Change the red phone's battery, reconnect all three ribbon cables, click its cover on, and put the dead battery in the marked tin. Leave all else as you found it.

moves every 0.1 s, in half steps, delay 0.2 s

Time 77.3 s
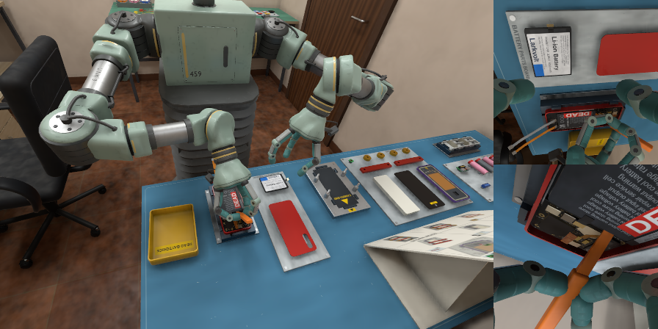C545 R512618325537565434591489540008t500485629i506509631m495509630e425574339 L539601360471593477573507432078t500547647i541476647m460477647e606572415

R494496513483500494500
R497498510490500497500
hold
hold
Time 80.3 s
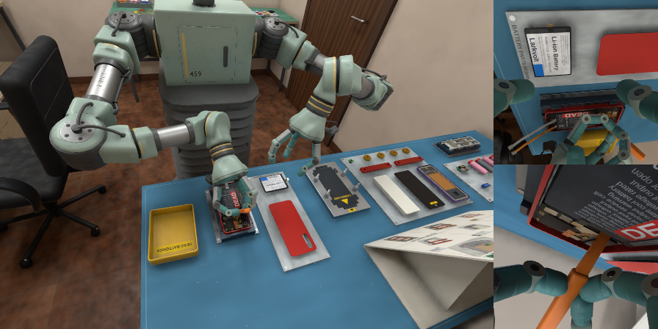C545 R512617327540556427590490542008t500485629i506509631m495509630e425578340 L539601360471593477573507432078t500547647i541476647m460477647e606572415

R499508503512500504500
R497508503510500504500
R497506503512500504500
R499508503517500506500
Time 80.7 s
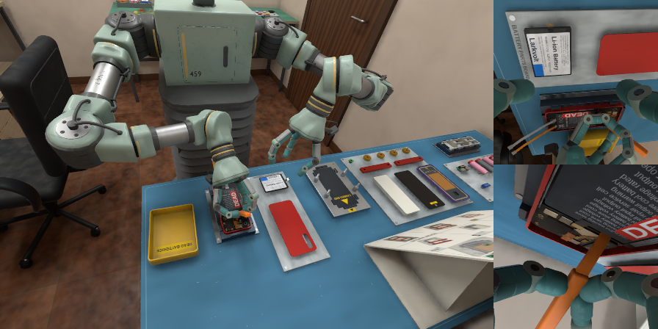C545 R512618326538562431591489541008t500485629i506509631m494509630e425575340 L539601360471593477573507432078t500547647i541476647m460477647e606572415

R500510500522500506500
R499512498530500510500
R500514496535500512500
R499514498537500511500
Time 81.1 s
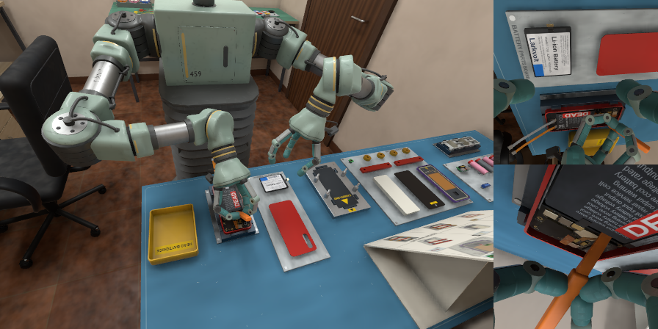C545 R512619325536569437591488540008t500485630i506509631m494509630e425572339 L539601360471593477573507432078t500547647i541476647m460477647e606572415

R500512500532500511500
R499510503525500507500
R498508505517500504500
R498498501504500500500
